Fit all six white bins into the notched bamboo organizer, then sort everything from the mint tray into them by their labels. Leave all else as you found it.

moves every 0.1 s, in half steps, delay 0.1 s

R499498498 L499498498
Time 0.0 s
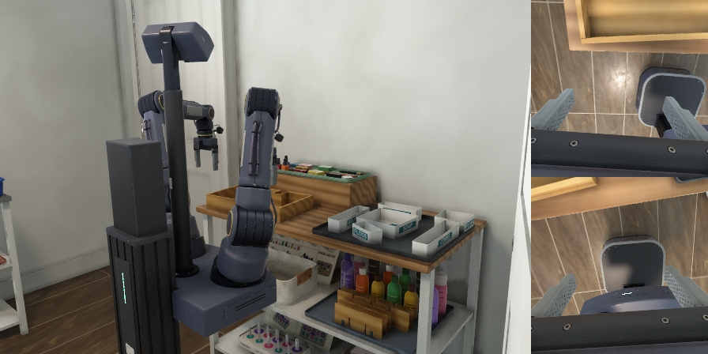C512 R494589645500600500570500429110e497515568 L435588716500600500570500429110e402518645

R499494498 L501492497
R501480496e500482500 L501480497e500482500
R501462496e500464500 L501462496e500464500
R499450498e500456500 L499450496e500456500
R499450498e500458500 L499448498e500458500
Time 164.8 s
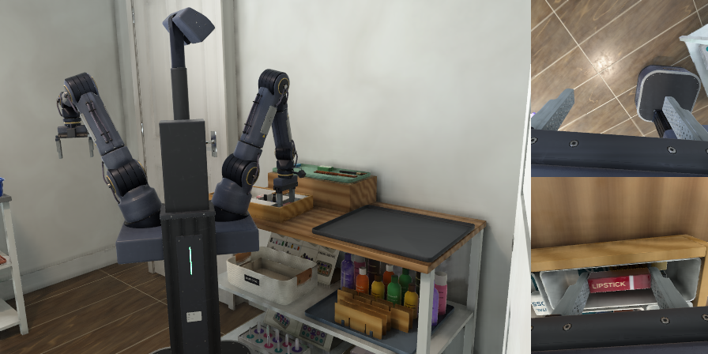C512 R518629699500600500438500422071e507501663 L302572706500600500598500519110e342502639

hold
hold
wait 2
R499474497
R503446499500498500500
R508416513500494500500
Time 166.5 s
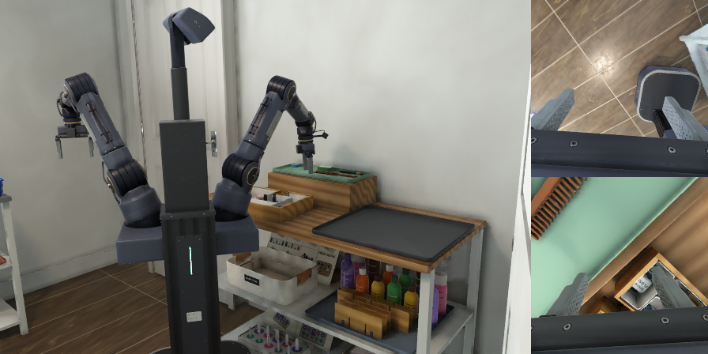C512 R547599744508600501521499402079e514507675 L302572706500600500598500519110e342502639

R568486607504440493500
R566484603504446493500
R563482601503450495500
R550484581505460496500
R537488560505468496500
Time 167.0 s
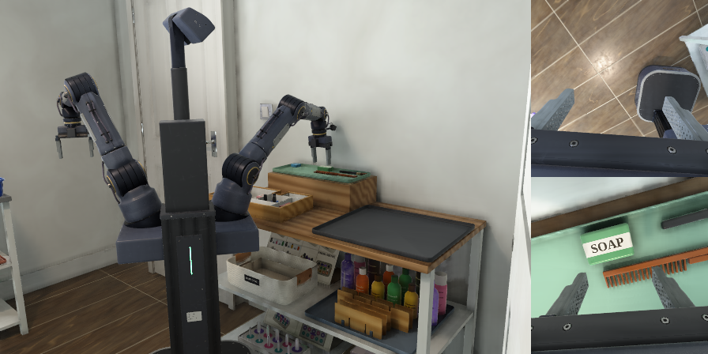C512 R565595772509599508566500425079e524526696 L303572706500600500598500519110e342502639

R523490534502480497500
hold
hold
hold
hold
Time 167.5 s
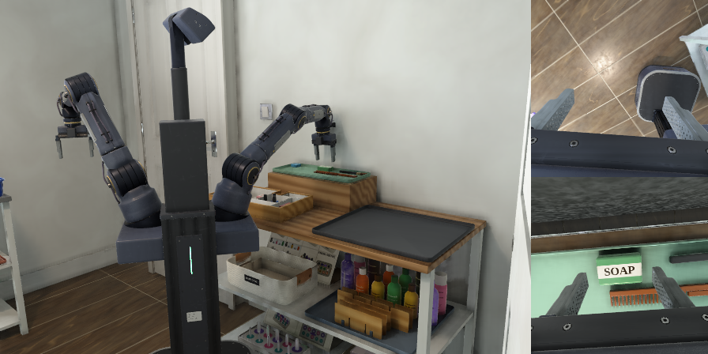C512 R569594779509599510575500433079e526536704 L303572706500600500598500519110e342502639

hold
R498524499
R498546499
R501550498
R499542497502500501478
R499526497
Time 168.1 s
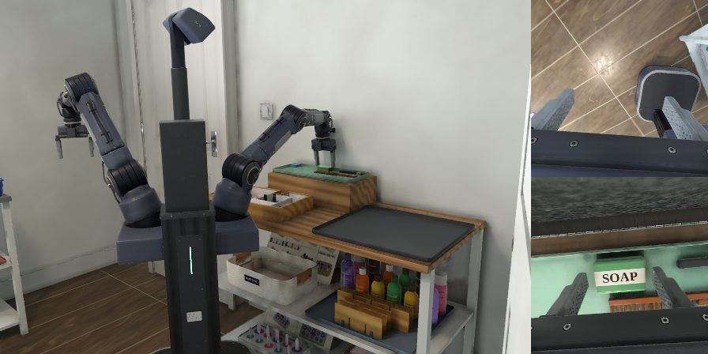C512 R569602779509599510575500433079e527537704 L303572706500600500598500519110e342502639

hold
hold
R498498499
hold
R499496497
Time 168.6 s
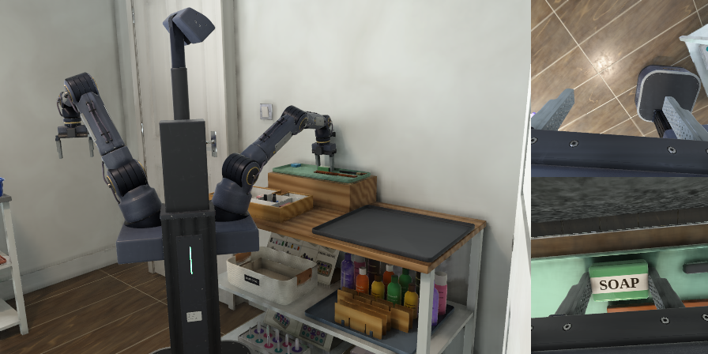C512 R569605779509599511575500433065e528537704 L303572706500600500598500519110e342502639

R499484497
R499472497
R498464499
R498466499
R499480497
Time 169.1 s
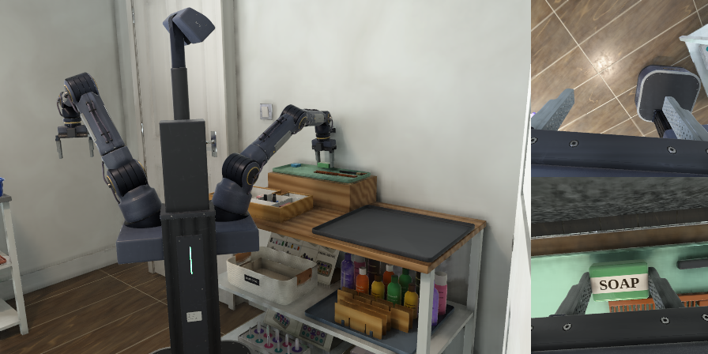C512 R569600779509599511575500433065e527536704 L303572706500600500598500519110e342502639

R499492497
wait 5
R498496496
hold
hold
hold
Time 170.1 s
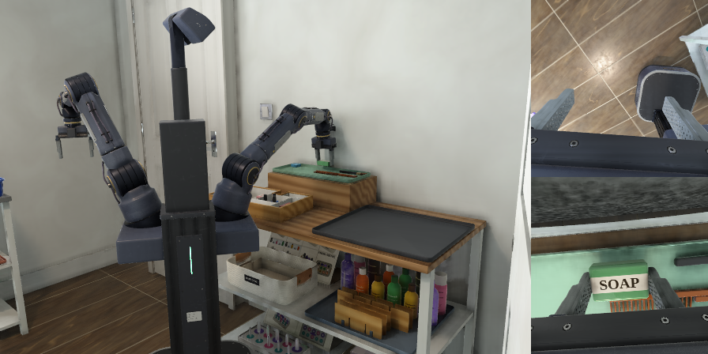C512 R569598779509599511575500433065e527535704 L303572706500600500598500519110e342502639

R478496490
R451494480
R421492467501498498500e481434452
R398492459e476430446
R383494452500498500500
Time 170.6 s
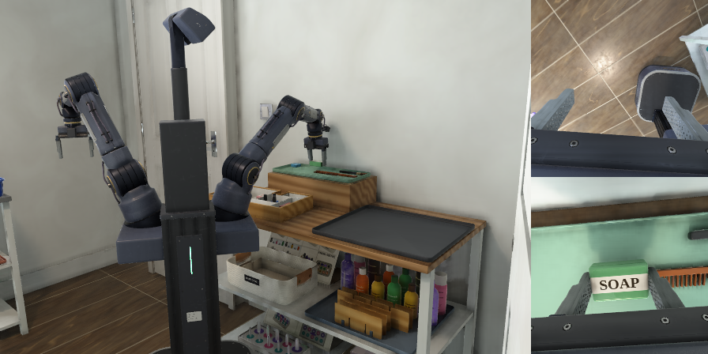C512 R557598774510599511575500434065e524527697 L303572706500600500598500519110e342502639

R381498451499498502500
R381504451499496502500
R386506451
R386510451499498502500
R385516453499498502500
